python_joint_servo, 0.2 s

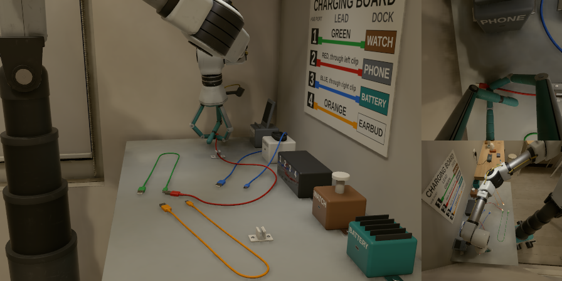R joints 58 9 -82 69 -124 71 20, 532 124 -6, 13 12 -98, -74 -65 -18, 30, tips 0 53 154, 5 -1 163, -5 -2 162. Torso joints 448. Base. Camera -8 -1017 362, 40 88 -27, 91 -41 0
arm.servo_j([1.020, 0.156, -1.438, 1.201, -2.161, 1.241, 0.348])
arm.gripper.move(0.030)
arm.move_thumb(0.000, 0.053, 0.154)
arm.move_index(0.005, -0.001, 0.163)
arm.move_middle(-0.005, -0.002, 0.162)
torso.move(0.448)
base.move(0.000, 0.000, 0.000)

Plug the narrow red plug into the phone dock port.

arm.servo_j([1.014, 0.135, -1.403, 1.174, -2.197, 1.318, 0.650])
arm.gripper.move(0.040)
arm.move_thumb(0.000, 0.052, 0.155)
arm.move_index(-0.013, -0.003, 0.151)
arm.move_middle(0.014, -0.002, 0.151)
